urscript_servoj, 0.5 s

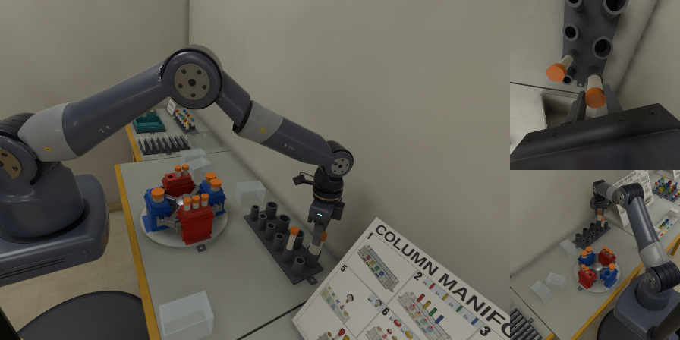R joints 25 66 43 -5 65 37, 645 -293 911, 7 -12 -99, 87 50 0, 33. Torso joints 540. Base. Camera 195 -583 1363, 50 70 -50, 85 -50 15
servoj([0.4375, 1.1521, 0.7507, -0.0898, 1.1266, 0.6492])
rq_move(178)
set_torso([0.540])
set_base([0.000, 0.000, 0.0000])

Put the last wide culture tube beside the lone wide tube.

servoj([0.4386, 1.0532, 0.6772, -0.0835, 1.2982, 0.6321])
rq_move(191)
